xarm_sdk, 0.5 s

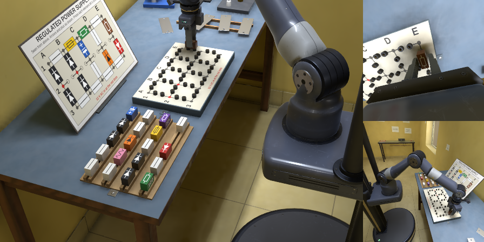R 546 -356 45, 0 0 -100, -2 -100 0, 29. Base. Camera 6 1090 909, 30 -72 -62, -94 -35 -4
arm.set_servo_cartesian([545.9, -356.0, 45.1, 179.8, 0.2, -0.9])
arm.set_gripper_position(222)
base.move(0.0, 0.0, 0.0)

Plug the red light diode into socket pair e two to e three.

arm.set_servo_cartesian([545.4, -353.0, 64.1, 179.9, 0.3, -1.4])
arm.set_gripper_position(276)
